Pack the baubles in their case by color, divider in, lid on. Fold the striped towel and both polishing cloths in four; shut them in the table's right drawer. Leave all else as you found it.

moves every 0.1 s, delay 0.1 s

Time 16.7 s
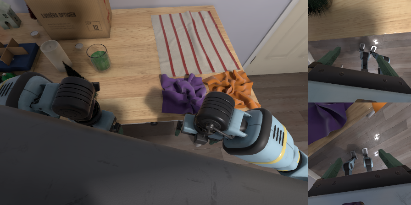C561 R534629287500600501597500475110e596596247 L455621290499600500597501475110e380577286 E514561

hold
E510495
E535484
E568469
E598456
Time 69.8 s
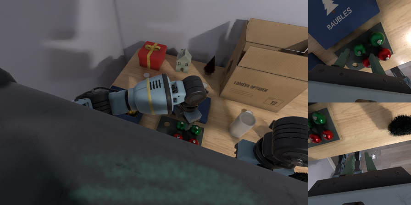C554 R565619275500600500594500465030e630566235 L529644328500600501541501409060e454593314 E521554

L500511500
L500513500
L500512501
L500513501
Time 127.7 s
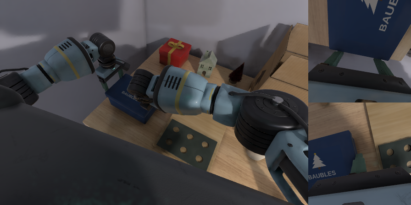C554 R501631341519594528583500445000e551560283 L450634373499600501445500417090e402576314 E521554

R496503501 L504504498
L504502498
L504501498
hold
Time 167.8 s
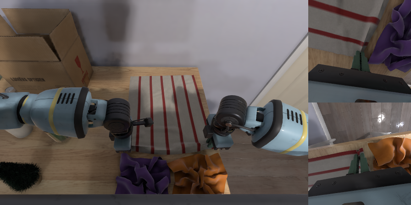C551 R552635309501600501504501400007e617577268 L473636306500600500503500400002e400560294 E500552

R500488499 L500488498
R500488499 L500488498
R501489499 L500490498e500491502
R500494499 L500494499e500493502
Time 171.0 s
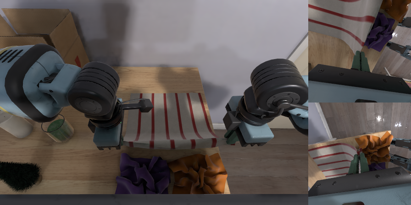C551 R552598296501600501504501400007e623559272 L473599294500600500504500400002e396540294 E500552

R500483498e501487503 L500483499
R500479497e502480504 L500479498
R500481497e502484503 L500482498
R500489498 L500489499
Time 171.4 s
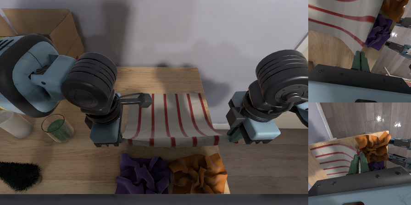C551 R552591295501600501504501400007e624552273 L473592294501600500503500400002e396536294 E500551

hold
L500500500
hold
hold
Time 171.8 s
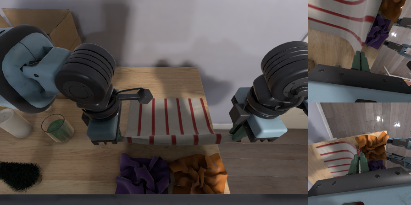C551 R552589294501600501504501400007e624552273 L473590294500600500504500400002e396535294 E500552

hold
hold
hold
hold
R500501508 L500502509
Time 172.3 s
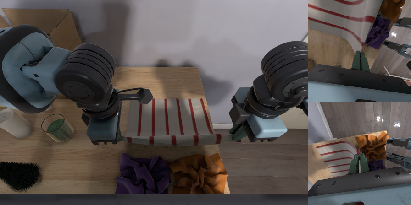C551 R552589294501600501504501400007e624552273 L473590294500600500503500400002e396535294 E500552

R500503516 L500504517
R500506519 L499505521
R499506519 L499506521
R499506519 L500506521
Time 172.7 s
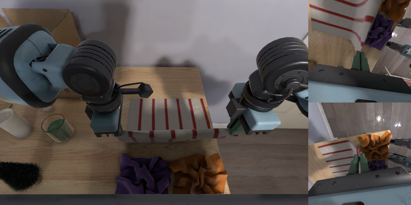C551 R552591301501600500504500400007e622553275 L473592301500600500503500400002e396537294 E500552

R500507520 L500507521
R500508520 L500508522
R500509521 L500508522
R500510521 L500509523
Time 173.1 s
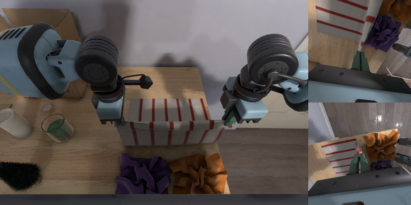C551 R552594310501600500504500400007e619555277 L473595310500600499503499400002e398539295 E500552

R500511522 L500510523
R500512522 L500511523e507502503
R500512522 L500512523
R500512522 L500513523
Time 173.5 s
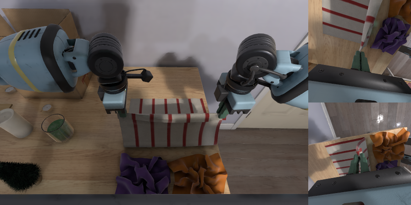C551 R552599319501600500504500400007e616557280 L473600320500600500503499400002e401541297 E500552

R500514522 L500514522
R500515521 L500514523
R500515521 L500515522
R500516521 L500516521
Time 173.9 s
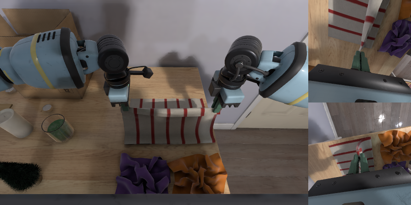C551 R552605329501600500504500400007e612559283 L473606330500600499504499400002e404545298 E500552

R500517521 L500517521
R500518521 L500519522
R499519520 L500519522
R500521520 L500520521
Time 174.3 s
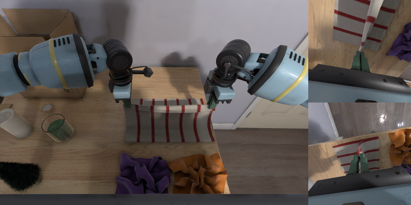C551 R552613338500600500504500400007e607562286 L473614340500600499503499400002e410549299 E500552

R500520519 L500519519
R500512511 L500512512
R500503504
hold
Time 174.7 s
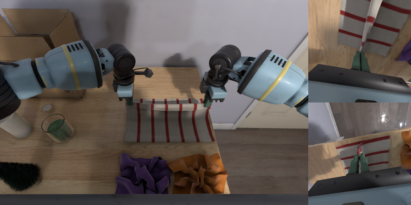C551 R552619344500600500504500400007e603564287 L473621346501600499504499400002e413552300 E500552

hold
R500500500
hold
hold
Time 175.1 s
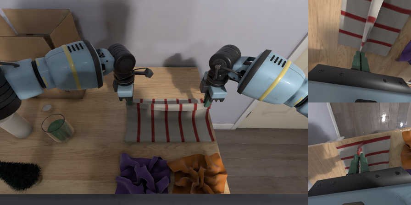C551 R552619345500600500504500400007e603564287 L473620346501600500503500400002e413552300 E500552

hold
R500508505 L500508506
R500515511 L500515512e511504503
R499518512 L501518514500500501500
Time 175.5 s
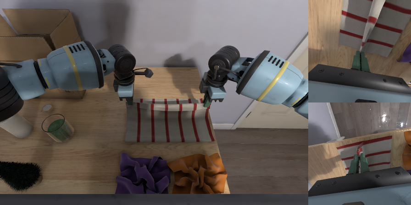C551 R552622347500600500504500400007e602565288 L473624349501600499504499400002e415553301 E500551

R499516512 L500516515
R500515511 L500515512
R500514509 L500514511
R500513508 L501512510
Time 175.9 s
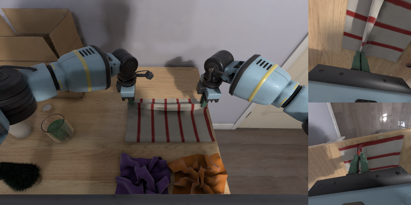C551 R552629351500600500504500400007e597567290 L473630354500600500504500400002e421557301 E500552

R500512508 L500512509
R500510508 L500510508
R500509508 L500509508
R500508506 L501508507
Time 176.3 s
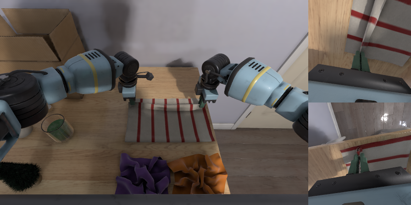C551 R552634355500600500504500400007e593568291 L473635358500600500503500400002e426559301 E500552

R500507505 L500508506
R500506505 L500506505
R500505505 L500505504
R500503503 L500503502
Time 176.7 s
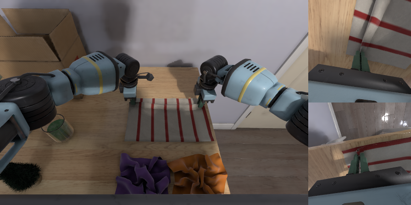C551 R552636357500600500504500400007e591569292 L473637360500600500503500400002e430561301 E500552

hold
hold
R500500502500500500503 L500500502500500500515
R500500504500500500513 L500500505500500500518
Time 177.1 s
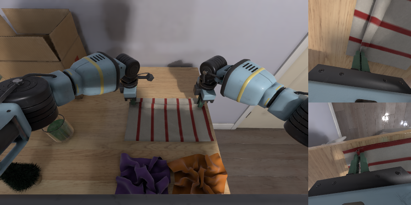C551 R552637358500600500504500400010e590569292 L473638361500600500504500400010e430561301 E500552

R500500505 L500500505
R500500505500500500510 L500500505500500500510
R500499505 L500500505
R500499504 L501500505
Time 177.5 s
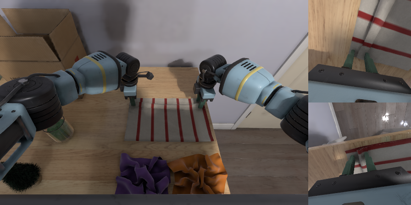C551 R552637360500600500504500400030e588569293 L473638363500600500503500400030e433561301 E500552

L500500503
L500500501
hold
hold
R500502501503500500500 L500501501503500500500
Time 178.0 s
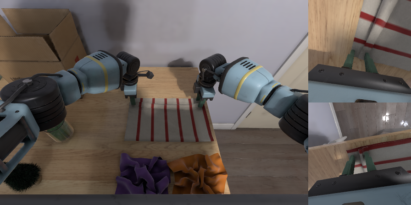C551 R552637360500600500504500400030e587569293 L473638364500600500503500400030e435562301 E500552

R500503501506500500500 L500502501506500500500
R500502502506500500500 L500501501506500500500
R500500504504500500500 L499500503504500500500
R500499507503500500500 L499500507503500499500
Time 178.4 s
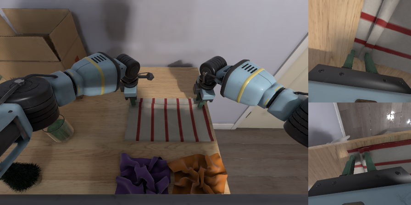C551 R552637361500600508504508400030e590570292 L473638365500600508503508400030e430561301 E500551

R501499509503500500500 L499500509503500500500
R500499511504500500500 L500499510503500500500
R500499512504500500500 L500499510504500500500
R501499512503500500500 L500499510504500500500
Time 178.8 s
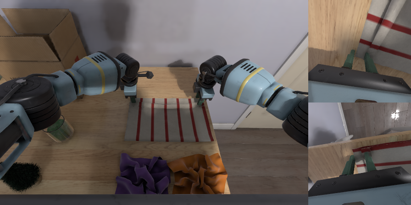C551 R552637366500599513504513401030e589569292 L473638369500599513503513401030e432562301 E500552

R501499511503500500500 L499499510503500500500
R500499510504500500500 L500499510503500500500
R500499510504500500500 L500499509504500500500
R500500510504500500500 L500499509504500500500
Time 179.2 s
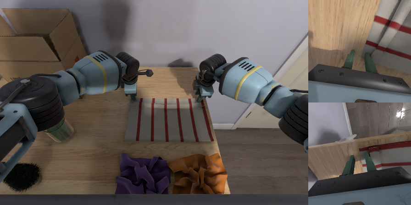C551 R553636370500598518504518402030e587569293 L473638373500598518503518402030e434562301 E500552

R500500510504500500500 L499500509504500500500
R501500509503500500500 L499500508503500500500
R501499509503500500500 L500499508503500500500
R500499510504500500500 L500499509504500500500
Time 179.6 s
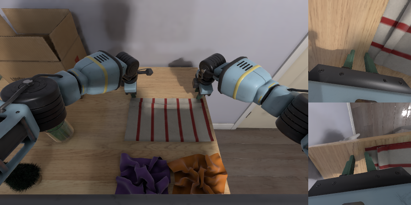C551 R553636375500597523503523403030e585569294 L472637377500597522503522403030e435562301 E500552

R500499509504500500500 L500499508504500500500
R500500505 L499500505
R500500502
L500500500
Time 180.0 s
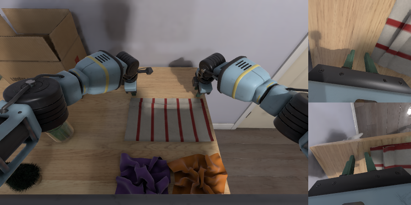C551 R553636377500596526503526404030e584569294 L472637379500597526503526403030e436562301 E500552

hold
R499499498499500500520 L501499498499500500520
R494493489495503500500 L509493489495503500500e502492502
R487487480491505501500 L519488479491505501500e505489503
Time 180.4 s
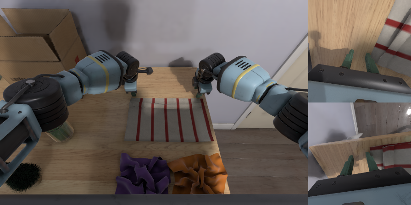C551 R552635375501597523502523403050e584568294 L474636377501597523502523403050e436561301 E500552

R479491471489504501500 L527491470490504501500
R474500465489501500500 L529500465489501501500
R474503468490500500500 L526503468489500500500
R478505474490500500500 L521505473490500500500
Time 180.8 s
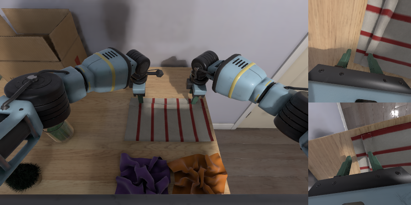C551 R542633362500600508499508400050e584568294 L485634363500600507498507400050e439560301 E500552

R487506484493500500500 L512506483493500500500
R495506493497500500500 L504506493
R500506498 L499506498
R500507499499500500500 L499506499499500500500
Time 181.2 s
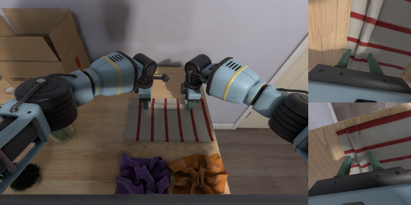C551 R538636357500600502499502400050e582570294 L488637359500600501498501400050e442561301 E500552

R500507499 L500507500
R500507499499500500500 L501507499
R501504500 L500505500
hold
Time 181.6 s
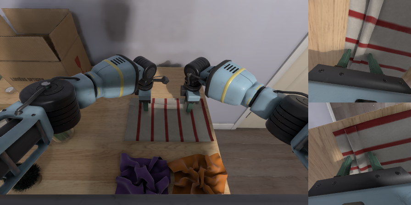C551 R538638357501600500499500400050e580571294 L488640358500600500498500400050e443563300 E500552

L500500500
hold
hold
R500500502 L500500503
R500501503 L500500505
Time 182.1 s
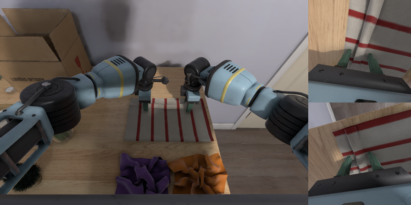C551 R538638358501600500499500400050e580571294 L488640359500600500498500400050e444563300 E500552

R500501504 L500500505
R500500504 L500500504
R500500504 L501500504
R500500504 L500500504
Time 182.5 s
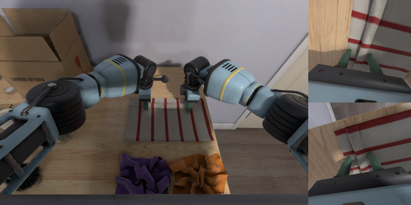C551 R538639359501600500499500400050e578570295 L488640361500600500498500400050e447563299 E500552

R500499504 L500500503
R500499504 L500499503
R500498503501500500500 L500498503
R500497502502500500500 L500497503502500500500
